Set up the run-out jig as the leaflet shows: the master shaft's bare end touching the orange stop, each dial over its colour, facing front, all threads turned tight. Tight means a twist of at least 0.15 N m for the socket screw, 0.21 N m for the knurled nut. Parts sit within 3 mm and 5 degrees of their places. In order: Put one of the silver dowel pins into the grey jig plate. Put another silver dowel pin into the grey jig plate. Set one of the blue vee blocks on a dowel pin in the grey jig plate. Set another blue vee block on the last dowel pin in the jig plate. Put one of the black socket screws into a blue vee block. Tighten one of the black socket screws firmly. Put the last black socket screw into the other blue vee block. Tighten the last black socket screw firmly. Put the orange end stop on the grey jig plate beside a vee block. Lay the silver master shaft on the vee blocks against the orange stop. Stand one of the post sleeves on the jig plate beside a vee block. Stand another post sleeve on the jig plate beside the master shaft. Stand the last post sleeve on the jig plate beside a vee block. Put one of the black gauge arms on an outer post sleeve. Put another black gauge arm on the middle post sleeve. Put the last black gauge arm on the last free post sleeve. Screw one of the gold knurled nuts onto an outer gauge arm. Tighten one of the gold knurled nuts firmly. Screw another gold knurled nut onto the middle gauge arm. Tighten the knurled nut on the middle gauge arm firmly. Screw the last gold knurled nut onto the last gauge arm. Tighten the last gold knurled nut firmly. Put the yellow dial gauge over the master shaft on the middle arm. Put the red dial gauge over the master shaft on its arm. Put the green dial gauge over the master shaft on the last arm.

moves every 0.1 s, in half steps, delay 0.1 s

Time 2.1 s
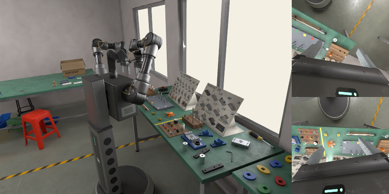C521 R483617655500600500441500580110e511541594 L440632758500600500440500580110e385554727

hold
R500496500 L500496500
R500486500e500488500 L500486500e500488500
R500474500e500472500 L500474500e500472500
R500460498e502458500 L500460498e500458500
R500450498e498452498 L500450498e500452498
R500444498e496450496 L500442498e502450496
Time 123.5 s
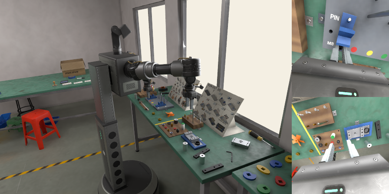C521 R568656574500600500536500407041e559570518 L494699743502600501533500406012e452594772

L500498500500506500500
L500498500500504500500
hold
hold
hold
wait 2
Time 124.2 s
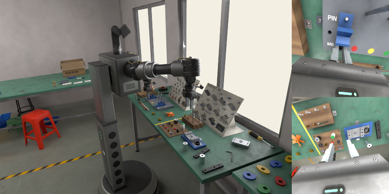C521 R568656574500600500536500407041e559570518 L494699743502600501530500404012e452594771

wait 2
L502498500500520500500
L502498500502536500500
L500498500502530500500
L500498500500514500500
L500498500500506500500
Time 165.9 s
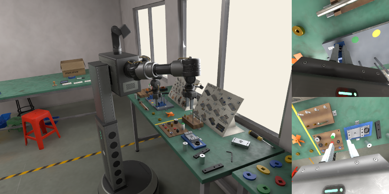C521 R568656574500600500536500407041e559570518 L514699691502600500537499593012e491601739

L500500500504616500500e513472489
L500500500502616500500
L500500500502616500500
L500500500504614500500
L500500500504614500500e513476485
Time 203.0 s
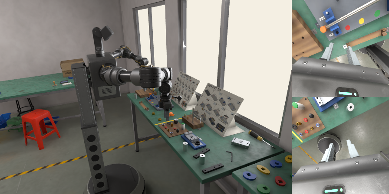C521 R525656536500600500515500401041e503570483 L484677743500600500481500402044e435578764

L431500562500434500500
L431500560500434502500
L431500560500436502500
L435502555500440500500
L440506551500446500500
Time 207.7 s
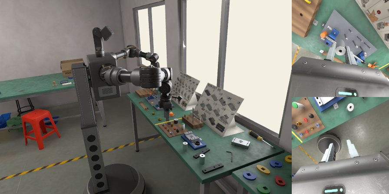C521 R525656536500600500515500401041e503570483 L519669741500600500572500431029e463577747

L518518493502498498500
L504510498
hold
hold
hold
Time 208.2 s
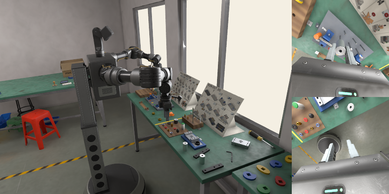C521 R525656537500600500515500401041e503570483 L522671740501600501573500431029e465579745

L500508500498500502500
L500518502
L500522502
L500518500
L500512498
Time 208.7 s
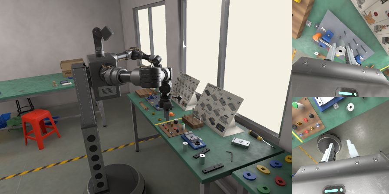C521 R525656537500600500515500401041e503570483 L522675740500600500573500432029e466581744

hold
hold
hold
L498516500
L498534500
L500554500
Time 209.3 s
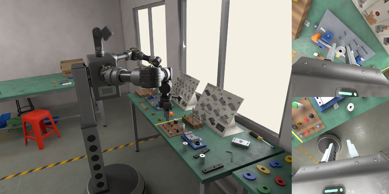C521 R525656536500600500515500401041e503570483 L522679740500600500573500431029e466584744

L500564500
L500562500
L500552500
L498536498
L498524498
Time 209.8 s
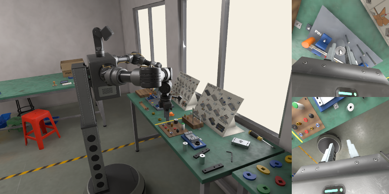C521 R525656536500600500515500401041e503570483 L522693740500600500573500431029e468593741

L500512500
hold
hold
hold
L500504500500500500510
L500504500500500500508
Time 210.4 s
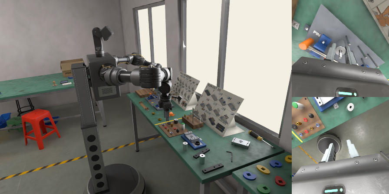C521 R525656536500600500515500401041e503570483 L522694740500600500573500431029e469594741

hold
hold
L500496500
L498478500
L498458500
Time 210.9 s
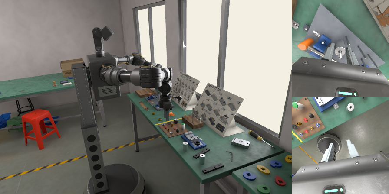C521 R525656536500600500515500401041e503570483 L522693740500600500573500431037e468593741

L500430500
L500410500
L500396500
L500392500e487426513
L500394500
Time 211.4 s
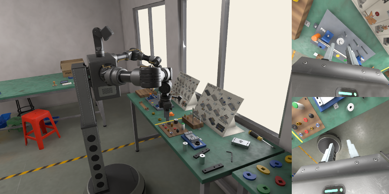C521 R525656536500600500515500401041e503570483 L522671740500600500573500431037e465579745

L502396498500500500506e492426498
L505424482500496502500e501440488
L512454467500492502500e513456477
L511492471e515484481
L507514484e510506492
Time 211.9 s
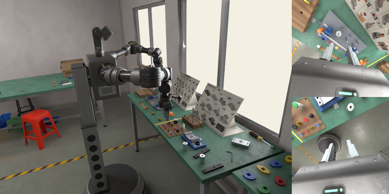C521 R525656536500600500515500401041e503570483 L523655735500600500575500434043e466566742

L502518496500498500500e504508498
hold
hold
hold
hold
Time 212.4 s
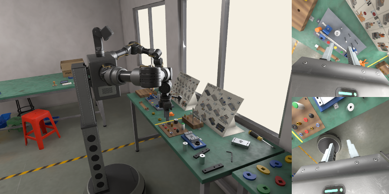C521 R525656536500600500515500401041e503570483 L524657735500600500576500435043e466567742

B500500498
B500500493
B500500485
B500500476
B500500467
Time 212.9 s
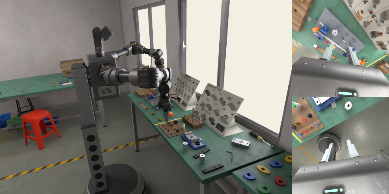C521 R522656532500600500511500401041e499570479 L528657731500600500573500432043e471567740

R500500496 L502500496500502500500 B500500460
L502500496 B500500453
R498500498 B500500447
B500500440
L500498498 B500500433
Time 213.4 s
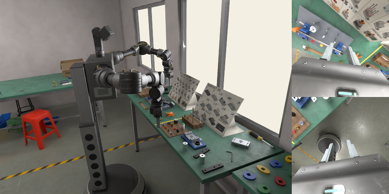C521 R506656512500600500493500400041e473570464 L548657706500600500559500419043e494567725

B500500429
B500500425
R498500498 B500500422
B500500417
B500500415
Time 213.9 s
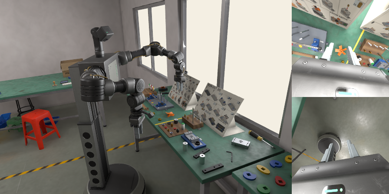C521 R475656487500600500466500406041e430571451 L569657662500600500535500406043e522567696

B500500415
L500500498 B500500413
B500500414
B500500414
B500500417
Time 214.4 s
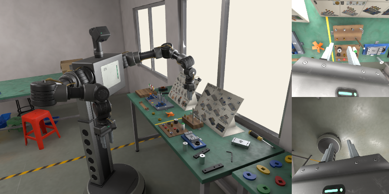C521 R434656471500600500439500421041e380571450 L577657608500600500504500400043e543567654

B500500420
B500500422
B500500427
L500500502 B500500433
L500500504 B500500438
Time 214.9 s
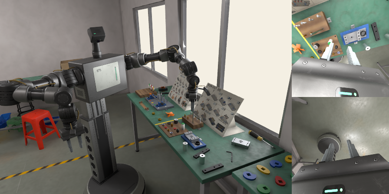C521 R395656468500600500419500441041e338571463 L570657561500600500477500403043e550567615

B500500443
B500500450
R502500500 B500500458
L502500502 B500500465
B500500473
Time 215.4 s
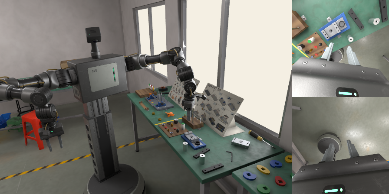C521 R371656472500600500410500456041e313571476 L559657533500600500460500408043e549567590

B500500481
R502498502 B500500490
R504498500 L502500504
hold
hold
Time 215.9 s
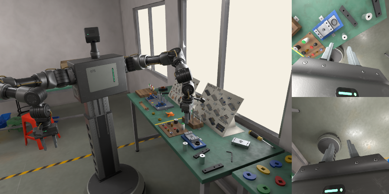C521 R366656473500600500409500459041e309570479 L557657528500600500457500410043e548567585

hold
hold
L496516498
L494536494
L490562491500498500500
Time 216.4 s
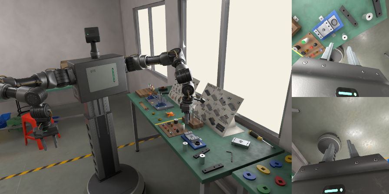C521 R366656473500600500409500459041e309570479 L556661527500600500457500410043e548570584

L489576487
L485590487500498500500
L485590487
L485580487498498500500
L490568491
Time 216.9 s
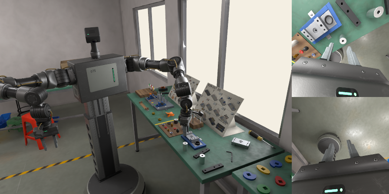C521 R366656473500600500409500459041e309570479 L553682524500600500458500409043e546584578

L492548492
L494532496
L498514498500498498500
hold
L500500500500500500500
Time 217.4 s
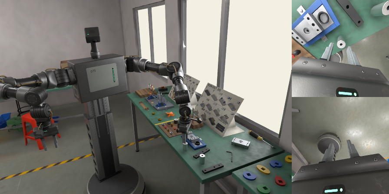C521 R366656473500600500409500459041e309570479 L552689523500600500460500409043e544589576

hold
hold
L500476500
L500448500
L500414500500498500500
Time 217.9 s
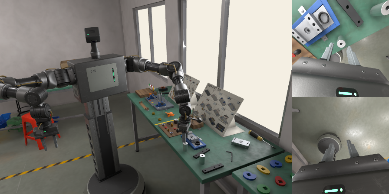C521 R366656473500600500409500459041e309570479 L552684523500600500459500409043e545586577

L500396502500496500500e509426516
L500386500500486500500
L500392500500474500500
L500422498500462500500
L500460498502456502500e496476500
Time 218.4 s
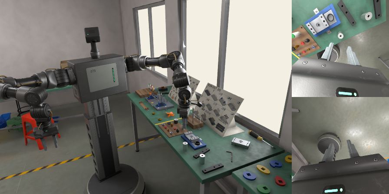C521 R366656473500600500409500459041e309570479 L552659523501600499475499403043e547570581

L500508498502452502500e494498490
L500544496500454500500
L500584500500464500500
L500604498500476500500
L500612500500488500500
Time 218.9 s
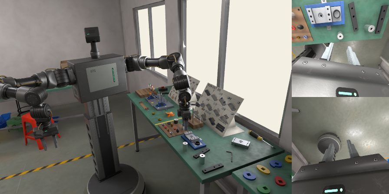C521 R366656473500600500409500459041e309570479 L552672522500600500508500400043e546578578

L500600500500496500500
L500576502
L500548500
L500522500
hold
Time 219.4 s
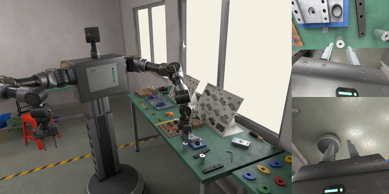C521 R366656473500600500409500459041e309570479 L552689522500600500510500401043e544590576

hold
hold
L500514500
L500530500
L500540500
L500540500
